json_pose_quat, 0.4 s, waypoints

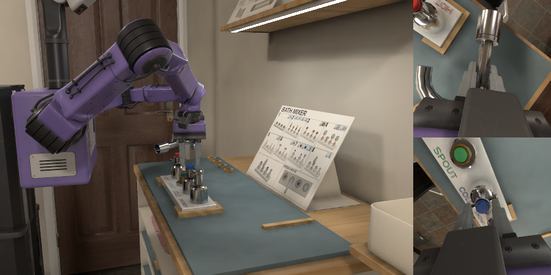R 415 -75 130, 0 1 -100, 98 -19 0, 34. L 422 247 130, -39 -20 -90, -48 88 1, 21. Base. Camera 226 -1140 395, 22 96 -17, 98 -22 -1
{"right": {"position": [0.415, -0.075, 0.130], "rotation": [0.002, -0.771, -0.637, -0.003], "gripper": 0.034}, "left": {"position": [0.422, 0.247, 0.130], "rotation": [0.220, 0.244, -0.943, 0.051], "gripper": 0.021}, "base": [0.000, 0.000, 0.000]}

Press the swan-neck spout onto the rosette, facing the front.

{"right": {"position": [0.407, -0.144, 0.171], "rotation": [0.001, -0.771, -0.637, -0.003]}, "left": {"position": [0.424, 0.214, 0.182], "rotation": [0.100, 0.534, -0.837, 0.063], "gripper": 0.000}}
